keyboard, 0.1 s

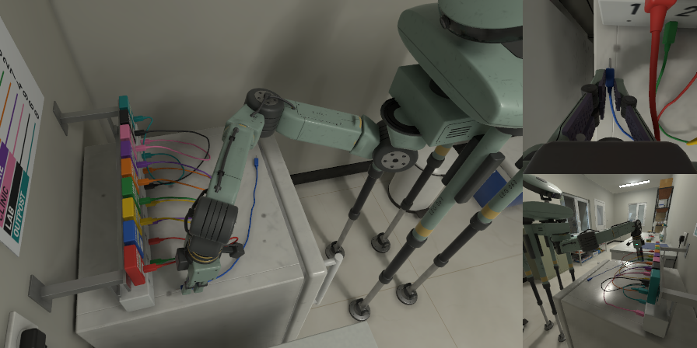R -115 767 300, -24 97 -7, -28 0 96, 11. Base. Camera 821, 4 78 62, 100 -5 0

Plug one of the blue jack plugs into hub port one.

> a11 f2 w4 x11
